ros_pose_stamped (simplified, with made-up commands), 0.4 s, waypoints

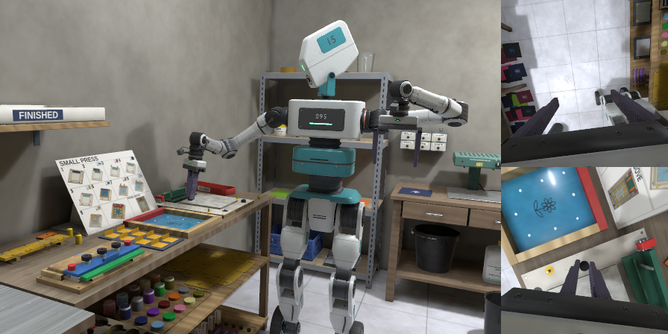R 364 -526 852, 12 -7 -99, -52 -85 0, 23. L 380 330 1079, 0 0 -100, 0 -100 0, 128. Base. Camera 1944 406 1275, -92 -37 -15, -38 92 3
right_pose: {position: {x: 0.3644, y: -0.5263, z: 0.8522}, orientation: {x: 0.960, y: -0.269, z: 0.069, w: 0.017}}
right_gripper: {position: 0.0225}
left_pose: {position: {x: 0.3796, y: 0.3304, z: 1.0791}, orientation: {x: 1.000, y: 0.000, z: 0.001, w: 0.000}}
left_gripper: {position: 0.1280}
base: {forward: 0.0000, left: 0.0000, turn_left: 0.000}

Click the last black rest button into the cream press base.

right_pose: {position: {x: 0.3649, y: -0.5261, z: 0.8522}, orientation: {x: 0.960, y: -0.269, z: 0.068, w: 0.017}}
right_gripper: {position: 0.0000}
left_pose: {position: {x: 0.3800, y: 0.3304, z: 1.0790}, orientation: {x: 1.000, y: 0.000, z: 0.000, w: 0.000}}
base: {forward: -0.0578, left: 0.0000, turn_left: 0.003}
